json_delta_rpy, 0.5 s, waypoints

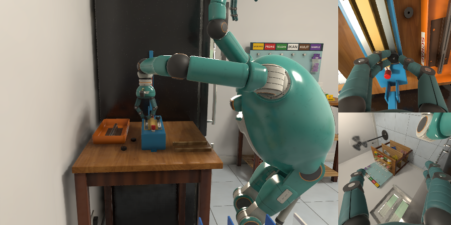R 119 -243 624, -49 -50 -71, 70 26 -66, 126, tips 0 -75 146, 12 74 147, -12 74 147. L 583 33 99, 0 1 -100, 100 -4 -1, 15, tips 0 16 145, 12 -16 146, -12 -15 146. Base. Camera 307 1211 381, 13 -97 -21, -99 -14 1

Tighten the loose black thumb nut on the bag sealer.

{"right": {"position": {"x": 0.3, "y": 0.2, "z": 0.0}}, "left": {"position": {"x": -1.6, "y": -1.5, "z": -0.2}, "rotation": {"roll": -0.5, "pitch": 0.2, "yaw": -68.9}, "grip": 0.00, "thumb": {"thumb_x": 0.0, "thumb_y": -11.9, "thumb_z": -5.0}, "index": {"index_x": 0.0, "index_y": 9.9, "index_z": -3.9}, "middle": {"middle_x": 0.0, "middle_y": 7.0, "middle_z": -3.0}}, "base": {"forward": 0.2, "left": -0.2, "turn_left": 0.0}}
